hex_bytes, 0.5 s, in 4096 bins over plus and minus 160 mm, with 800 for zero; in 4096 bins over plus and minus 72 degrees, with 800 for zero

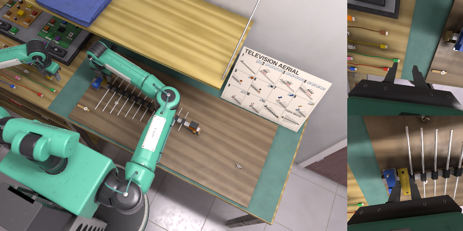R -280 1234 726, 0 100 -2, 91 -1 -42, 23. L -526 1221 722, 1 100 1, 89 0 -45, 40. Base. Camera 1343, 4 92 40, 100 -4 0

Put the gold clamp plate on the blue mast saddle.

7965E983580580782EDFF800800800800800800A2E800800800
